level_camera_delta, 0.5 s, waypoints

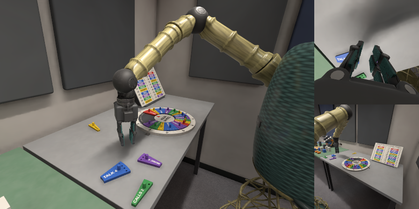R -106 340 541, 1 100 0, 93 -1 37, 28. Camera 417, 2 33 94, 100 -5 0

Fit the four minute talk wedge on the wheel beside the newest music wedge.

R484523435499535500500
